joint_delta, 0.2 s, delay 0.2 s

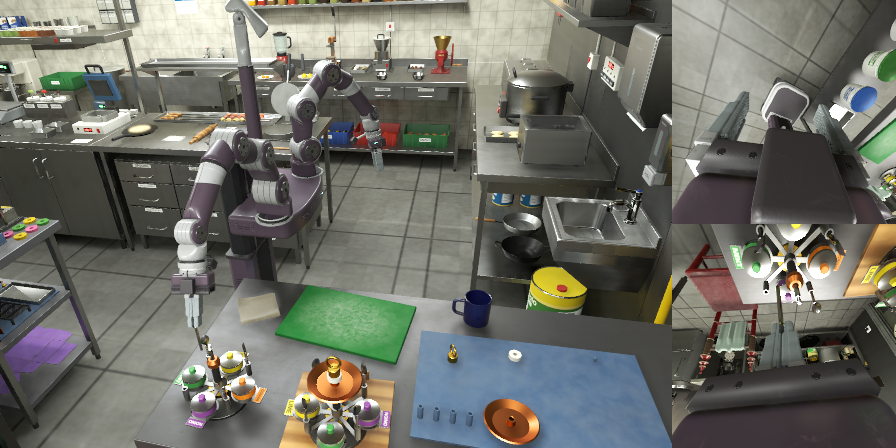R joints 93 24 24 80 13 28 -24, 54 -724 260, 8 -42 -90, 98 18 0, 5. L joints 46 -1 36 107 20 36 -42, 318 387 234, 18 -11 -98, 32 -93 16, 94. Torso joints 823. Base. Camera 664 -1504 1041, -24 83 -50, 97 25 -5

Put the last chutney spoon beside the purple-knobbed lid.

R550623472354612606206495 L500499500501500498500500 B500500500
